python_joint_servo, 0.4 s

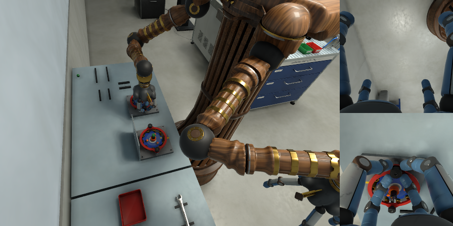R joints 49 52 -101 130 53 -106 130, 453 -88 916, 0 -1 -100, 63 -78 1, 28, tips 0 -24 179, 23 1 178, 0 24 179, -25 0 179. L joints 16 75 81 126 -83 -106 -20, 212 687 1111, 0 0 -100, 50 -87 0, 195, tips 0 110 179, 110 0 179, 0 -110 179, -110 0 179. Torso joints 414. Base. Camera 744 600 1763, -37 -53 -77, -87 48 9
right.servo_j([0.854, 0.911, -1.764, 2.261, 0.929, -1.855, 2.269])
right.gripper.move(0.028)
right.move_thumb(0.000, -0.024, 0.179)
right.move_index(0.023, 0.001, 0.178)
right.move_middle(0.000, 0.024, 0.179)
right.move_ring(-0.025, 0.000, 0.179)
left.servo_j([0.279, 1.312, 1.406, 2.208, -1.450, -1.856, -0.356])
left.gripper.move(0.195)
left.move_thumb(0.000, 0.110, 0.179)
left.move_index(0.110, 0.000, 0.179)
left.move_middle(0.000, -0.110, 0.179)
left.move_ring(-0.110, 0.000, 0.179)
torso.move(0.414)
base.move(0.000, 0.000, 0.000)

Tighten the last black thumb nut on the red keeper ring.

right.servo_j([0.808, 1.097, -1.842, 2.262, 1.035, -1.680, 1.566])
right.gripper.move(0.032)
right.move_thumb(0.000, -0.025, 0.179)
right.move_index(0.025, 0.001, 0.178)
right.move_middle(0.001, 0.026, 0.179)
right.move_ring(-0.026, 0.000, 0.179)
left.servo_j([0.279, 1.311, 1.407, 2.207, -1.448, -1.856, -0.357])
